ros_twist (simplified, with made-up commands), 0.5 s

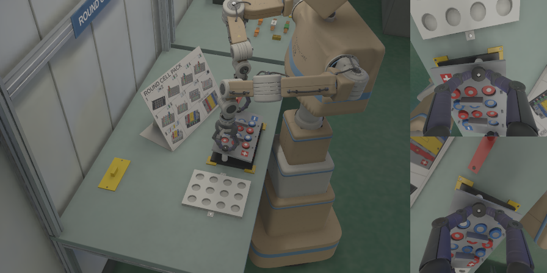R 314 -84 97, 0 0 -100, -100 2 0, 22, tips 0 -19 146, 0 20 146. L 415 145 97, 0 0 -100, 85 -52 0, 22, tips 0 19 146, 0 -19 146. Base. Camera 685 1331 1369, -11 -70 -71, -99 15 0

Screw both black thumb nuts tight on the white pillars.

right_twist: {linear: {x: 0.001, y: 0.001, z: 0.000}, angular: {x: 0.00, y: 0.00, z: -2.01}}
right_gripper: {position: 0.007}
right_thumb: {thumb_x: 0.000, thumb_y: 0.000, thumb_z: 0.000}
right_index: {index_x: 0.000, index_y: 0.000, index_z: 0.000}
left_twist: {linear: {x: 0.001, y: -0.001, z: 0.002}, angular: {x: 0.00, y: -0.01, z: -1.98}}
left_gripper: {position: 0.007}
left_thumb: {thumb_x: 0.000, thumb_y: 0.000, thumb_z: 0.000}
left_index: {index_x: 0.000, index_y: 0.000, index_z: 0.000}
cmd_vel: {linear: {x: 0.000, y: 0.000}, angular: {z: 0.000}}
